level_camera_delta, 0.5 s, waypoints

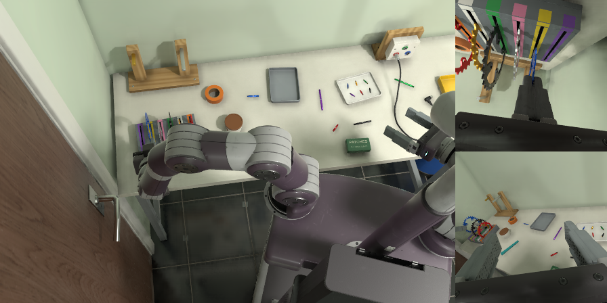R 462 1105 581, -68 21 70, 73 22 65, 94. L -227 1244 582, -16 58 80, -98 1 -20, 2. Base. Camera 1365, 0 91 41, 100 0 0

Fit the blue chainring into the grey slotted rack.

R500500500 L499510500500500500498 B500500500
